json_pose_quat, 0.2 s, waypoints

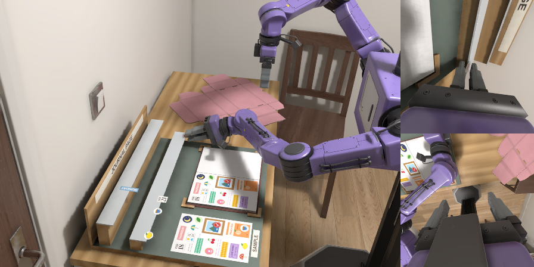R 459 -80 285, 0 0 -100, 0 -100 0, 94. L 704 -8 63, 92 0 -38, 38 -1 92, 15. Base. Camera 455 1256 919, 14 -82 -55, -98 -18 2
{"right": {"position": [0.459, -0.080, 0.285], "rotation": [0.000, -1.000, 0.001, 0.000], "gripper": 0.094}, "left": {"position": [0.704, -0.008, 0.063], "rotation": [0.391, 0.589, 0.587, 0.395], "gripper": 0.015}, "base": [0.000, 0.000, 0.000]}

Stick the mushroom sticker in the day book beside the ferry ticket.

{"left": {"position": [0.703, -0.008, 0.062], "rotation": [0.394, 0.587, 0.588, 0.394], "gripper": 0.005}}
